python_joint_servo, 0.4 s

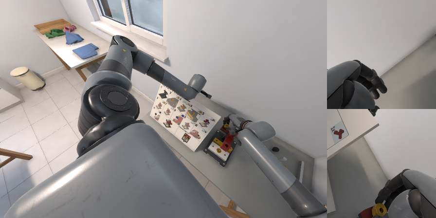R joints 46 33 -69 92 36 -43 29, 583 35 931, 5 4 -100, 69 72 6, 18, tips 18 31 122, 25 66 124, 6 65 123, -14 43 56. L joints 58 75 -89 111 32 -64 91, 575 321 976, -7 18 -98, -94 -34 0, 35, tips 16 -21 124, 26 -72 125, 6 -73 125, -13 -40 67. Torso joints 790. Base. Head 50 55. Camera 95 56 1534, 37 44 -82, 77 -64 0
right.servo_j([0.805, 0.583, -1.203, 1.605, 0.635, -0.752, 0.502])
right.gripper.move(0.018)
right.move_thumb(0.018, 0.031, 0.122)
right.move_index(0.025, 0.066, 0.124)
right.move_middle(0.006, 0.065, 0.123)
right.move_ring(-0.014, 0.043, 0.056)
left.servo_j([1.018, 1.308, -1.558, 1.937, 0.550, -1.111, 1.585])
left.gripper.move(0.035)
left.move_thumb(0.016, -0.021, 0.124)
left.move_index(0.026, -0.072, 0.125)
left.move_middle(0.006, -0.073, 0.125)
left.move_ring(-0.013, -0.040, 0.067)
torso.move(0.790)
base.move(0.000, 0.000, 0.000)
head.move(0.877, 0.959)

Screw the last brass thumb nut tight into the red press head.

right.servo_j([0.709, 0.372, -1.119, 1.537, 0.208, -1.198, 1.150])
right.gripper.move(0.004)
right.move_thumb(0.018, 0.044, 0.119)
right.move_index(0.025, 0.057, 0.122)
right.move_middle(0.006, 0.059, 0.121)
right.move_ring(-0.013, 0.043, 0.056)
left.servo_j([1.018, 1.307, -1.558, 1.935, 0.551, -1.112, 1.584])
left.gripper.move(0.034)
left.move_thumb(0.017, -0.022, 0.124)
